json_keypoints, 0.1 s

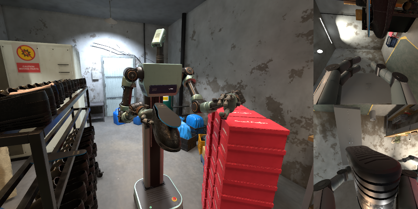R 584 -217 204, 98 21 -3, -21 98 -2, 60, tips 0 -40 145, 12 38 146, -12 37 146. L 707 5 270, 48 -88 -5, -3 5 -100, 22, tips 0 20 146, 12 -19 147, -12 -19 147. Camera 1129 -438 407, -91 35 -21, 36 93 0
{"right": {"points": [466.7, -241.5, 208.0, 592.4, -255.7, 205.0, 575.7, -177.4, 203.5], "thumb": [0.0, -40.1, 145.0], "index": [11.5, 37.6, 146.0], "middle": [-11.5, 36.6, 146.2]}, "left": {"points": [649.9, 110.5, 275.8, 706.7, 6.3, 248.5, 707.8, 4.4, 290.6], "thumb": [0.0, 20.2, 145.8], "index": [11.5, -19.1, 146.7], "middle": [-11.5, -19.1, 146.7]}}

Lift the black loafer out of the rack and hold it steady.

{"right": {"points": [478.7, -229.6, 211.6, 602.7, -220.3, 209.9, 580.9, -158.7, 208.5], "thumb": [0.0, -5.9, 135.4], "index": [11.5, 15.5, 141.4], "middle": [-11.5, 6.0, 138.2]}, "left": {"points": [649.6, 110.5, 276.0, 706.4, 6.2, 248.7, 707.5, 4.2, 290.9], "thumb": [0.0, 20.6, 145.9], "index": [11.5, -18.7, 147.0], "middle": [-11.5, -18.7, 147.0]}}
